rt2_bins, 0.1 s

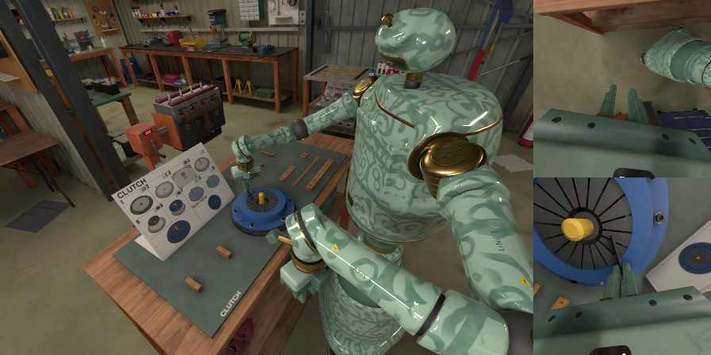R 523 -176 87, 4 0 -100, 94 35 4, 5. L 347 349 208, 0 0 -100, -79 -62 0, 21. Base. Camera 399 642 750, 4 -80 -59, -100 0 -7

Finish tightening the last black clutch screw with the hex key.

0 128 128 128 128 128 129 255 128 128 128 128 128 128 206 128 128 128
